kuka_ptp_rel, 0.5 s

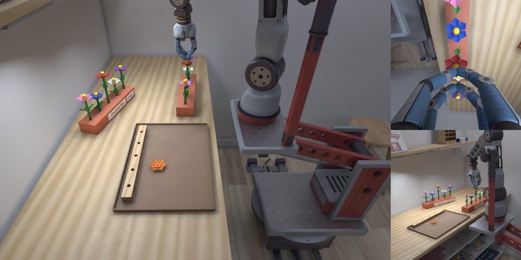R joints 28 0 128 -14 52 -17, 598 -214 214, -8 -17 -98, 100 -6 -7, 0, tips 18 -4 147, 18 7 147, -18 7 147, -18 -5 147. Torso joints 357. Base. Camera 576 927 658, -1 -80 -60, -100 1 1

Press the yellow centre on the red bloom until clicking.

PTP_REL {A1 0.00, A2 -2.72, A3 -2.86, A4 1.14, A5 5.02, A6 -1.62}
GRIP(50.3)
SET_thumb({thumb_x 0.5, thumb_y -34.9, thumb_z 2.2})
SET_index({index_x 0.0, index_y 37.0, index_z 4.2})
SET_middle({middle_x 0.0, middle_y 34.8, middle_z 3.6})
SET_ring({ring_x 0.0, ring_y -38.2, ring_z 4.4})
